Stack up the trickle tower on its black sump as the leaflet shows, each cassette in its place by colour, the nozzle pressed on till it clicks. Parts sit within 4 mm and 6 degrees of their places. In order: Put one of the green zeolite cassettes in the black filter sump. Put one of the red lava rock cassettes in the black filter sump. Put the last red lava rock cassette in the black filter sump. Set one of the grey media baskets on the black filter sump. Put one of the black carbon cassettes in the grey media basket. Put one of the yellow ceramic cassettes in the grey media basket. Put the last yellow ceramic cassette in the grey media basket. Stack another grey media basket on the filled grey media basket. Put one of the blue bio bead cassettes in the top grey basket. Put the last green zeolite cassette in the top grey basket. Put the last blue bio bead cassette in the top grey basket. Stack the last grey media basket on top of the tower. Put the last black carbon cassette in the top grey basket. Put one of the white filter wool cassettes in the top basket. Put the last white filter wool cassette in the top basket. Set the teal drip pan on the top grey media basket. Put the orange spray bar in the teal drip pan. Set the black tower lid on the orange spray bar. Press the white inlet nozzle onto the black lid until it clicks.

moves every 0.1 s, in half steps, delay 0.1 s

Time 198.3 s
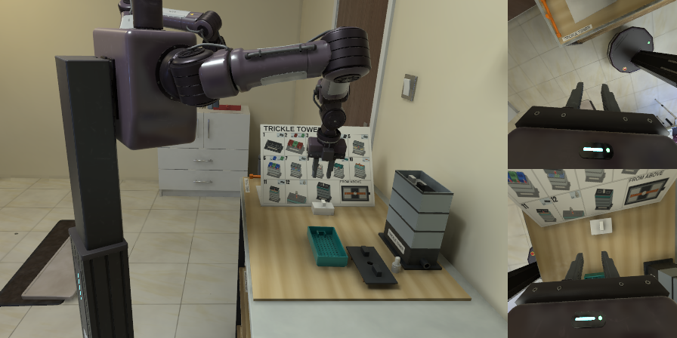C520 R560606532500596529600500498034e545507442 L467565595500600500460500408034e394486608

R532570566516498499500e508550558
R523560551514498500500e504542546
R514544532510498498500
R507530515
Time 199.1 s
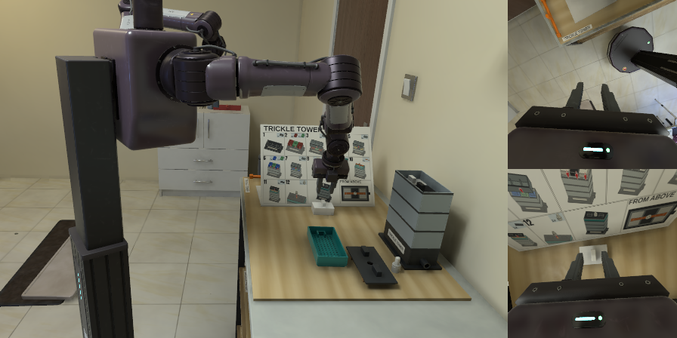C520 R567624547500591540600500501034e547521457 L467565595500600500460500408034e394486608

hold
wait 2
R499500496
hold
R499500496
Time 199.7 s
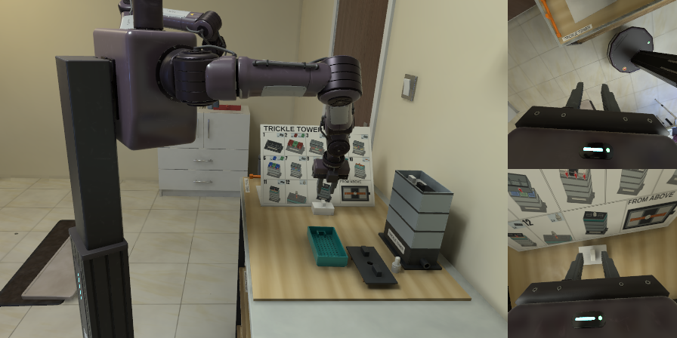C520 R568624547500591541600500501034e547521456 L467565596500600500460500408034e394486608

hold
hold
R499516496
R499534496
R497538496500500498500
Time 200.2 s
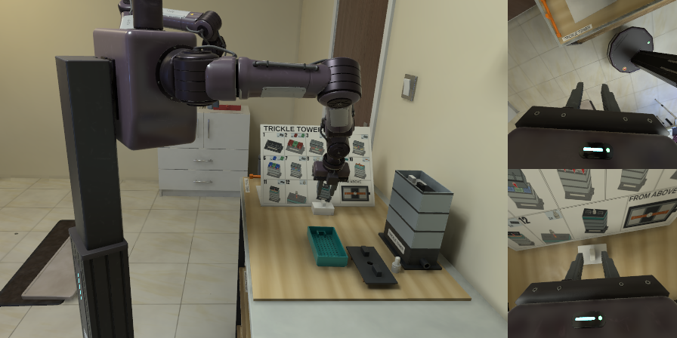C520 R568627546499591541600500501034e547522457 L467565596500600500460500408034e394486608

R498534498
R500526498
R498516498
R498506498
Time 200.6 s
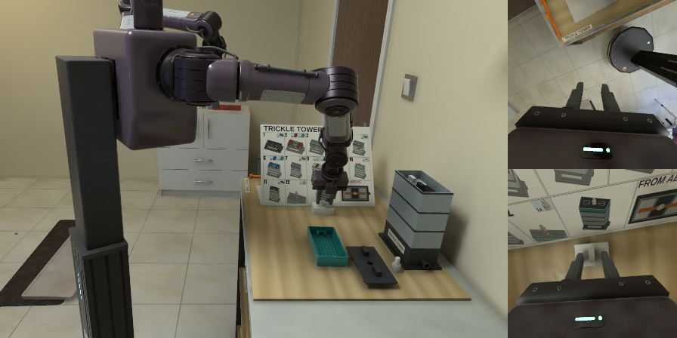C520 R568634546500591541600500501034e546527459 L467565596500600500460500408034e394486608

hold
hold
R500498498500500500466
hold
hold
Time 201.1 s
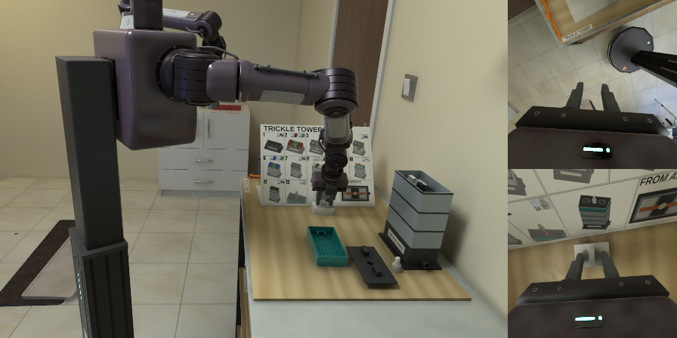C520 R568635546500591541600500501034e546527459 L467565596500600500460500408034e394486608

hold
hold
hold
hold
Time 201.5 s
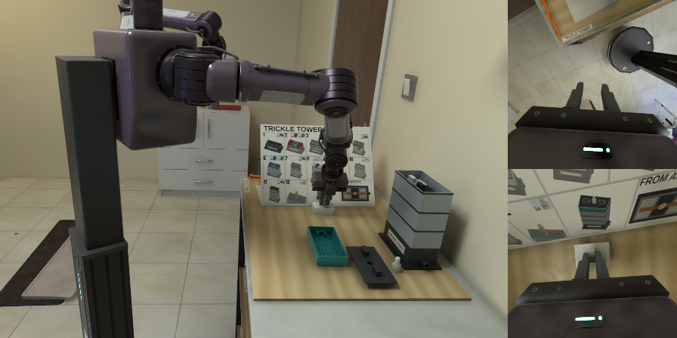C520 R568635546500591541600500501011e546527459 L467565596500600500460500408034e394486608

hold
R498494498
R498474498
R500446498e501468492
R499416496e503450483
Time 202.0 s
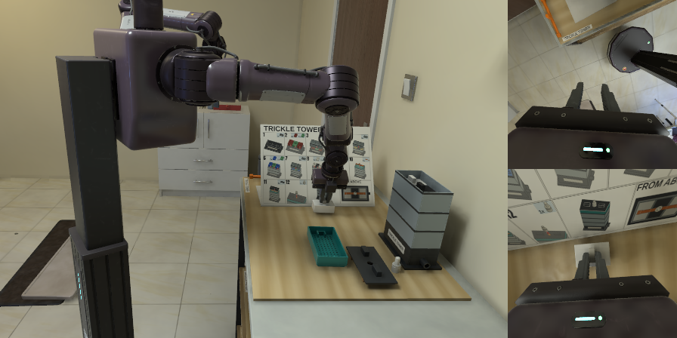C520 R568631547500591541600499501011e546526458 L467565596500600500460500408034e394486608

R497396496e500444478
R498382498e497442480
R499380496e493442483
R503378493e490444479
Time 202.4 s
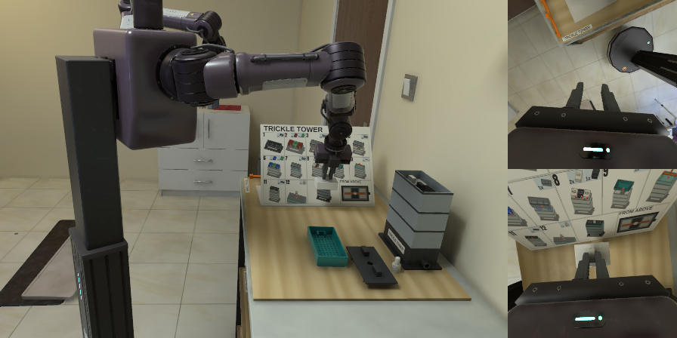C520 R568607546501591541600499500011e546514453 L467565595500600500460500408034e394486608

R509384484e490452475
R526398461e488458466
R541412440e487466458
R555434420500498502500e488480453
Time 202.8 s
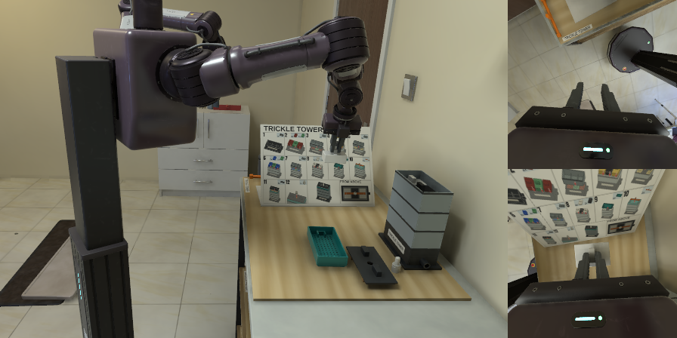C520 R572583540500591541600499501011e544502445 L467565596500600500460500408034e394486608

R565454408e488488453
R570472401500498500500e489494459
R570482401e492504465
R570488401500498500500e498514476
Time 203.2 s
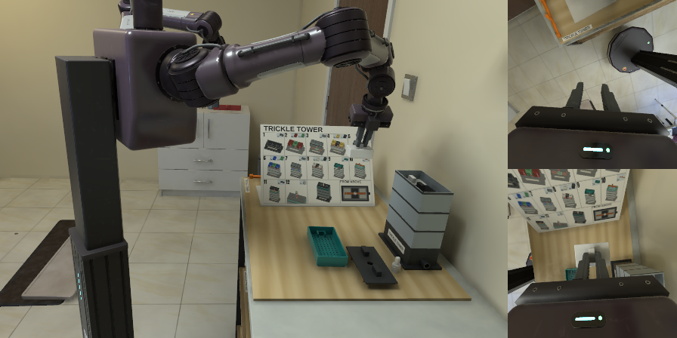C520 R587574520499591541600500502011e541499433 L467565595500600500460500408034e394486608

R570492401e502516487
R570492401500498500500e504512499
R570492401
R568494401498498498500
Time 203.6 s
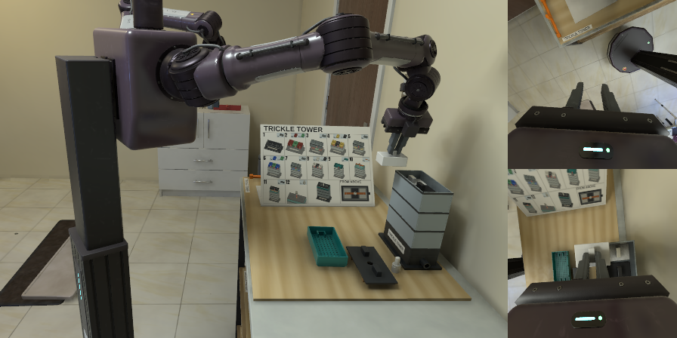C520 R603572498498591542600500504011e540502428 L467565595500600500460500408034e394486608

R567494403498498498500
R559500415500498500500
R546508435
R526516461
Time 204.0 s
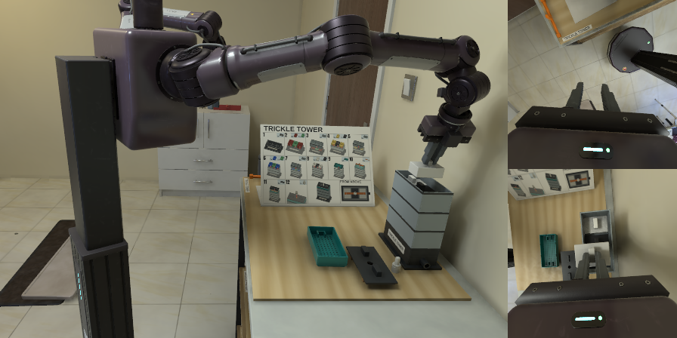C520 R618572478497591542600501505011e542502435 L467565595500600500460500408034e394486608

R507520485498500498500
R497516496
R496504499
R494500499
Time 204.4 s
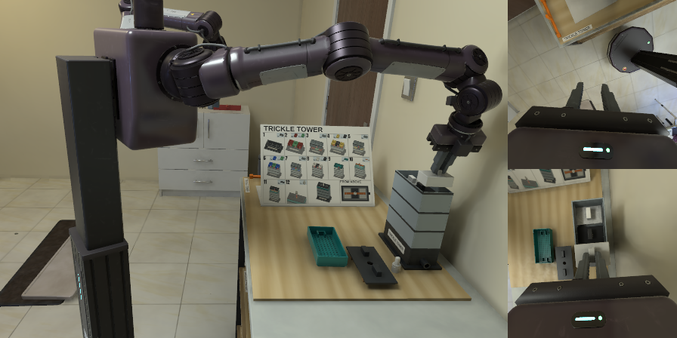C520 R621576474497591541600500506011e544505440 L467565595500600500460500408034e394486608

hold
hold
hold
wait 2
R492496501
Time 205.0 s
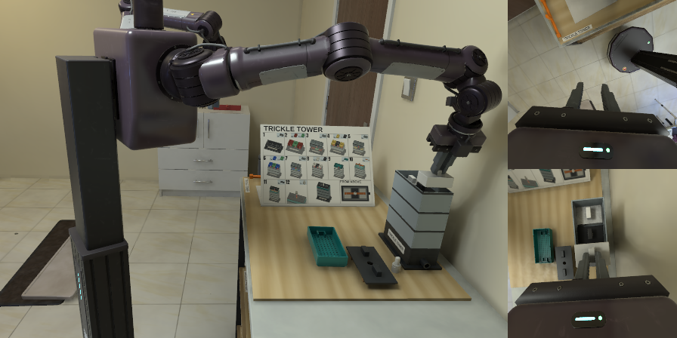C520 R621576474497591541600500505011e544505440 L467565595500600500460500408034e394486608

hold
R494498501
hold
hold
R494514499
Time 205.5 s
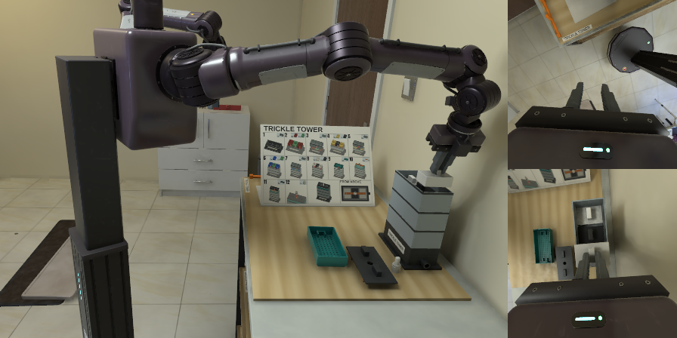C520 R621576474498591541600500505011e544505439 L467565595500600500460500408034e394486608

R492530499500498498500
R494538499
R496536499502500500500
R496536499
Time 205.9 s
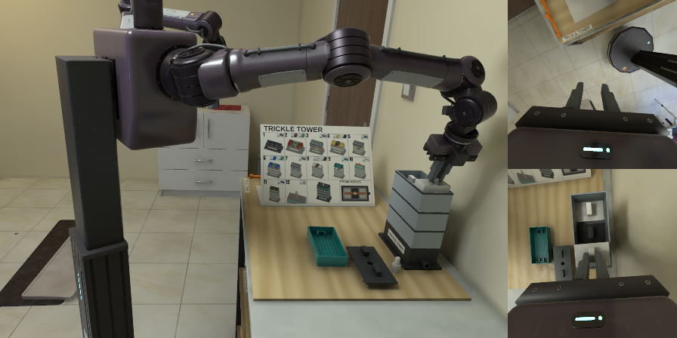C520 R620583474498591541600500506011e544508438 L467565595500600500460500408034e394486608

R496536501
R494528501
R494522501
R494512501
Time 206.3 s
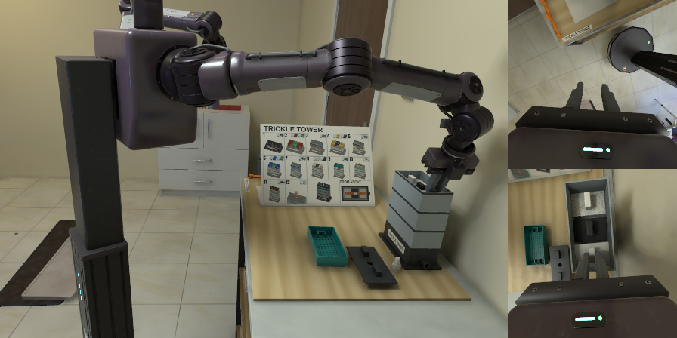C520 R620591474498591541600500506011e545512437 L467565595500600500460500408034e394486608

hold
hold
R494498501500500500523
hold
hold
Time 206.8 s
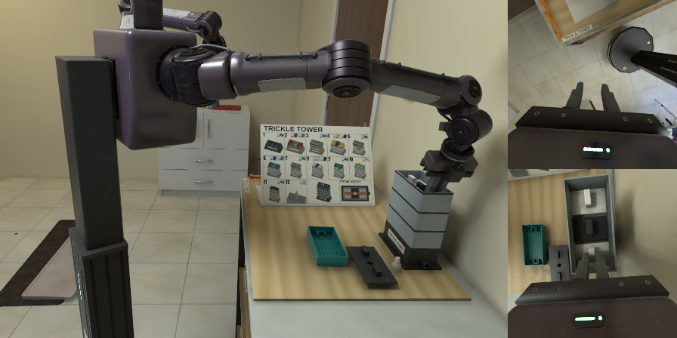C520 R620592474498591541600500506011e545513436 L467565595500600500460500408034e394486608

hold
R496498501
hold
R496486501
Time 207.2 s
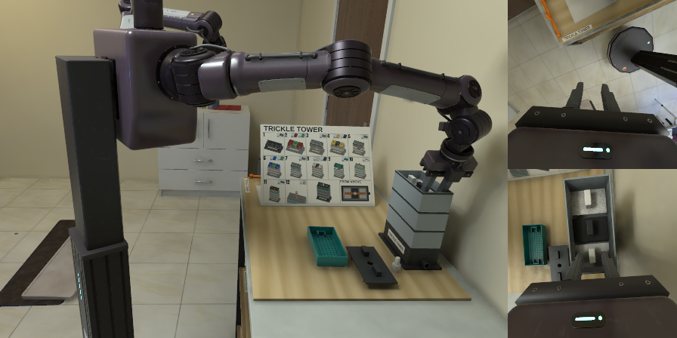C520 R620592474498591541600500506034e545513436 L467565595500600500460500408034e394486608

R494464499
R494452499
R494452501
R494464501
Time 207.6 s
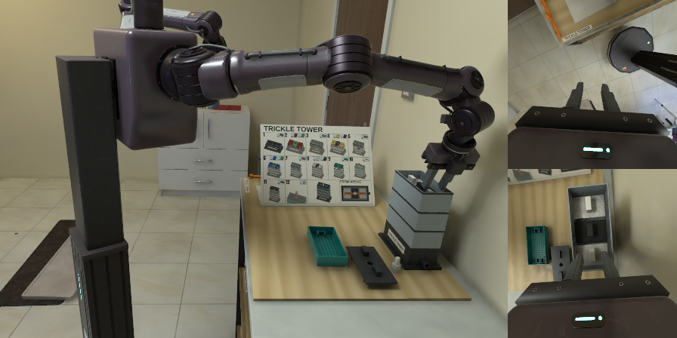C520 R620586474498591541600500506034e544510436 L467565595500600500460500408034e394486608

hold
R496496501
hold
hold
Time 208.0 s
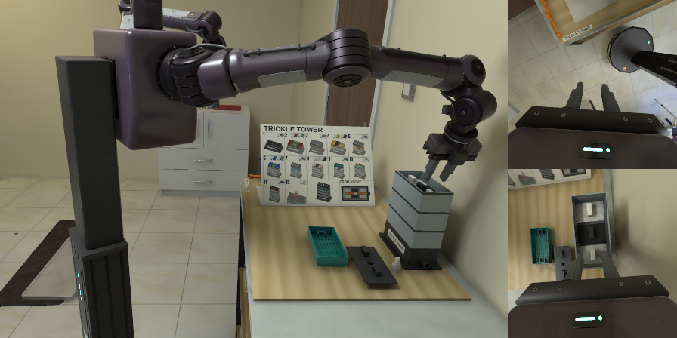C520 R620581475498591541600500506034e544508437 L467565595500600500460500408034e394486608

R482500501498486498540
R468500503494470499540
R459500507491456497540
R451500510489444496540
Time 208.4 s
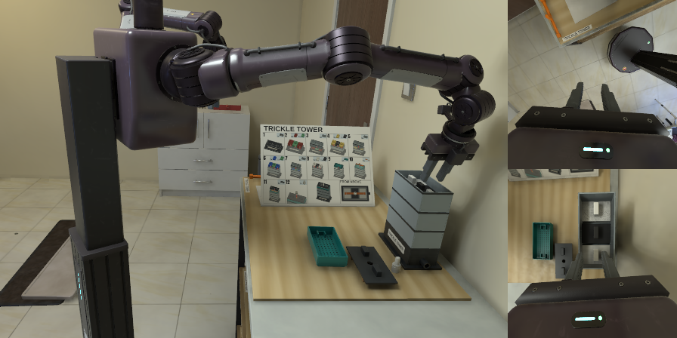C520 R617582475493592539599500517034e544507439 L467565595500600500460500408034e394486608

R445500509487440496540e500482535
R445502509489438494540e498482527
R447502509491438493539e496482515
R446500507490438491500e493476505
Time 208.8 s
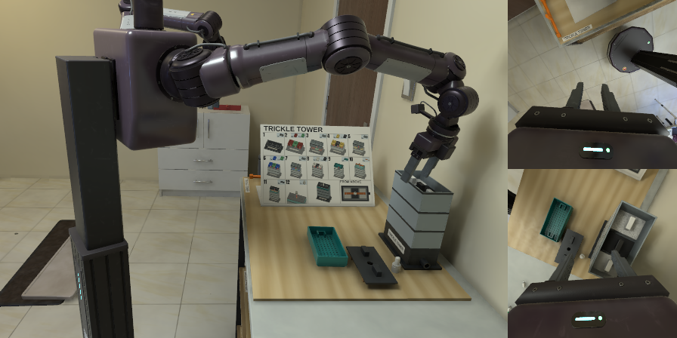C520 R607583477483595525581499559079e543502443 L467565595500600500460500408034e394486608

R448502507490438490500e492476499
R450502506492438489500
R451502508494440491500
R451502508496440489500e493488485
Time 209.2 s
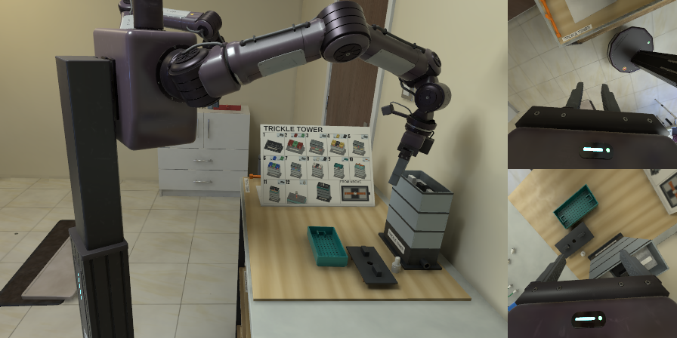C520 R596583479482598509544499590104e541496440 L467565595500600500460500408034e394486608

R453500510498438488500e492494477
R455500510498438488500e492492479
R455502512500440488500e494500475
R454504514502440487500e493504471
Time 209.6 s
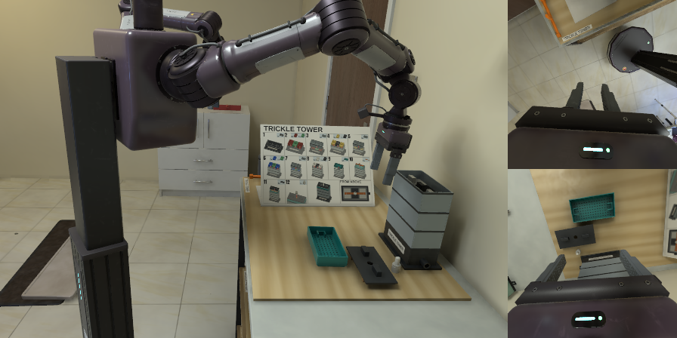C520 R586584481489599499497500600104e539493434 L467565595500600500460500408034e394486608

R453508512504438489500e495510470
R458508513506438489500e495514468
R458510513507440491500e495514470
R458512513507442491500e497522470
